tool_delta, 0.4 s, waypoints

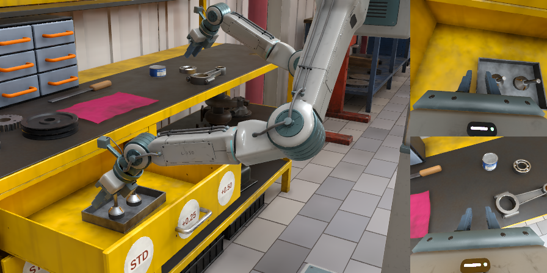R -52 320 1773, -48 76 45, 69 0 73, 30. L -261 563 1049, -57 77 29, 46 0 89, 30. Camera 816, 0 35 94, 100 0 0

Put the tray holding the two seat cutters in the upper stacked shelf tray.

R500500500 L462500545500500500500
